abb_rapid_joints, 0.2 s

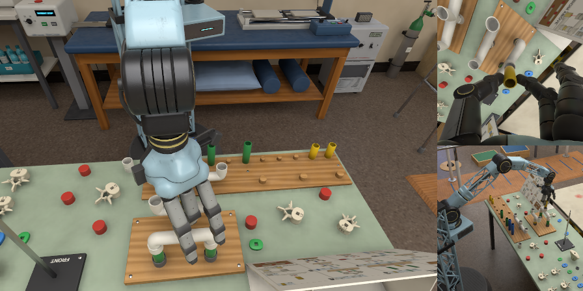R joints 18 53 -1 68 1 58 -27, 864 -272 970, 2 -1 -100, 99 13 2, 21, tips 0 -24 175, 30 95 176, 0 21 178, -30 95 177. Torso joints 537. Base. Camera 1156 -356 1421, -63 37 -69, 49 87 2
MoveAbsJ [18.1,52.8,-1.1,67.7,1.2,58.1,-26.7], vmax, fine, tool0;
g_MoveTo 20.9;
Set_thumb [0.0,-23.6,175.4];
Set_index [30.3,95.0,176.4];
Set_middle [0.0,20.6,177.6];
Set_ring [-30.3,94.5,176.6];
Set_torso [536.7];
Set_base [0.0,0.0,0.0];

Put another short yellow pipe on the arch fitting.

MoveAbsJ [18.1,53.6,-1.2,67.9,1.1,57.0,-26.6], vmax, fine, tool0;
g_MoveTo 6.2;
Set_thumb [0.0,-14.6,172.8];
Set_index [30.3,94.6,176.5];
Set_middle [0.0,5.9,172.2];
Set_ring [-30.3,94.4,176.7];
Set_base [0.2,0.0,0.0];
